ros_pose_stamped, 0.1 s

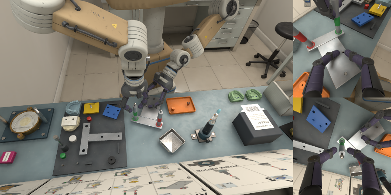R 318 -230 91, 0 0 -100, -1 100 0, 24, tips 0 -21 146, 0 20 147. L 281 -152 26, 24 -71 -67, -95 -32 0, 12, tips 0 14 146, 0 -14 147. Base. Camera 677 -377 630, -55 30 -78, 44 90 4
right_pose: {position: {x: 0.3185, y: -0.2300, z: 0.0906}, orientation: {x: 0.005, y: -1.000, z: -0.002, w: 0.001}}
right_gripper: {position: 0.0244}
right_thumb: {thumb_x: 0.0000, thumb_y: -0.0208, thumb_z: 0.1463}
right_index: {index_x: 0.0000, index_y: 0.0201, index_z: 0.1469}
left_pose: {position: {x: 0.2805, y: -0.1518, z: 0.0259}, orientation: {x: 0.742, y: -0.531, z: 0.333, w: 0.238}}
left_gripper: {position: 0.0115}
left_thumb: {thumb_x: 0.0000, thumb_y: 0.0144, thumb_z: 0.1457}
left_index: {index_x: 0.0000, index_y: -0.0137, index_z: 0.1466}
base: {forward: 0.0000, left: 0.0000, turn_left: 0.000}

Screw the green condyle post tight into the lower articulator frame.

right_pose: {position: {x: 0.3183, y: -0.2297, z: 0.0902}, orientation: {x: 0.251, y: -0.968, z: -0.002, w: 0.002}}
right_gripper: {position: 0.0245}
right_index: {index_x: 0.0000, index_y: 0.0203, index_z: 0.1469}
left_pose: {position: {x: 0.2783, y: -0.1514, z: 0.0194}, orientation: {x: 0.743, y: -0.533, z: 0.329, w: 0.235}}
left_gripper: {position: 0.0189}
left_thumb: {thumb_x: 0.0000, thumb_y: 0.0208, thumb_z: 0.1479}
left_index: {index_x: 0.0000, index_y: -0.0150, index_z: 0.1473}
base: {forward: 0.0000, left: -0.0002, turn_left: 0.000}
